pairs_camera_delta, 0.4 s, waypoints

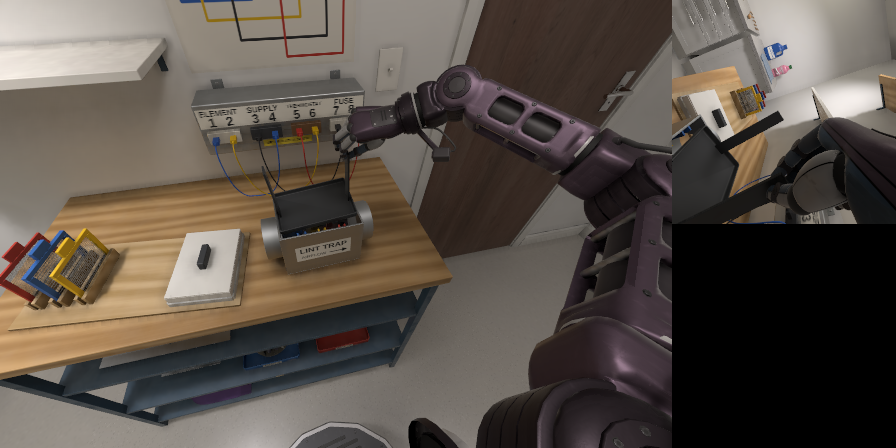R 23 -133 504, -42 29 86, -90 -1 -44, 2, tips 12 33 105, 16 46 103, 3 48 102, -8 34 56, -18 33 50. Base. Camera 565, 0 -68 -73

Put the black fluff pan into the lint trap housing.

position x=+13 y=+10 z=+10 rotation rx=-1.3 ry=-4.1 rz=+2.8 grip=-2 thumb thumb_x=+1 thumb_y=+15 thumb_z=-6 index index_x=+0 index_y=-7 index_z=-3 middle middle_x=+1 middle_y=-7 middle_z=-4 ring ring_x=+0 ring_y=+0 ring_z=+0 little little_x=+1 little_y=+0 little_z=-1 | base forward=+0 left=+0 turn_left=+0.0
